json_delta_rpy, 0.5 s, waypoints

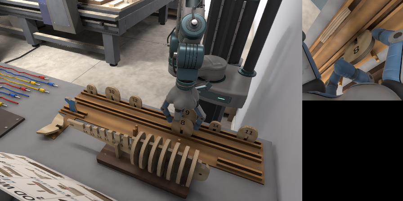R 441 -11 69, 0 0 -100, 100 9 0, 84, tips 0 -126 136, 65 0 157, 0 -23 98, -31 0 159. Base. Camera 950 130 578, -69 -35 -63, -47 88 3

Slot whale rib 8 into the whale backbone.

{"arm": {"position": {"x": 12.5, "y": -4.9, "z": 86.3}, "rotation": {"roll": 0.2, "pitch": -0.1, "yaw": 5.5}, "thumb": {"thumb_x": 0.0, "thumb_y": -0.1, "thumb_z": -0.2}, "index": {"index_x": -17.7, "index_y": 0.0, "index_z": -1.0}, "middle": {"middle_x": 0.0, "middle_y": -0.4, "middle_z": 0.5}, "ring": {"ring_x": 16.5, "ring_y": 0.0, "ring_z": -6.0}}}
